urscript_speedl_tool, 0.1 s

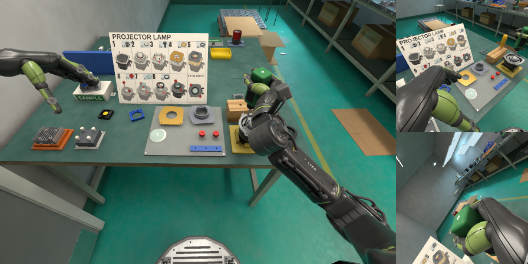R 157 284 447, -45 -1 89, 89 1 45, 10, tips 16 30 123, 22 59 125, 5 51 124, -12 56 121, -27 73 109. L -297 266 338, 54 82 -21, -35 -1 -94, 96, tips 15 12 123, 21 -106 124, 4 -106 125, -13 -107 122, -28 -104 102. Base. Head -1 51. Camera 554, 0 78 63, 100 0 0

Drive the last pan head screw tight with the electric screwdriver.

speedl(in_tool([0.000, 0.000, 0.000, 0.00, 0.00, 0.00]), a=5) # right
rq_move(255) # right
set_thumb([0.000, 0.000, 0.000]) # right
set_index([0.000, 0.000, 0.000]) # right
set_middle([0.000, 0.000, 0.000]) # right
set_ring([0.000, 0.000, 0.000]) # right
set_little([0.000, 0.000, 0.000]) # right
speedl(in_tool([0.000, 0.000, 0.000, 0.00, 0.00, 0.00]), a=5) # left
rq_move(0) # left
set_thumb([0.000, 0.000, 0.000]) # left
set_index([0.000, 0.000, 0.000]) # left
set_middle([0.000, 0.000, 0.000]) # left
set_ring([0.000, 0.000, 0.000]) # left
set_little([0.000, 0.000, 0.000]) # left
set_base([0.000, 0.000, 0.00])
set_head([0.00, 0.00])
